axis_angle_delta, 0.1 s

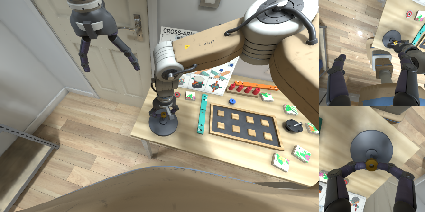R 356 -41 78, 1 0 -100, -18 98 0, 23, tips 0 -21 130, 0 19 130. L 393 119 337, 0 0 -100, 0 -100 0, 126, tips 0 75 146, 0 -74 147. Base. Camera 90 -4 583, 54 -4 -84, -6 -100 0

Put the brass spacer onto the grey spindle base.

right position: 0.0 0.0 -0.1; rotation: 0.02 1.00 0.01 0.6; gripper: 0.9; thumb: 0.0 0.6 -0.3; index: 0.0 -1.0 -0.5
left position: 0.0 0.0 0.0
base: 0.0 0.0 0.0
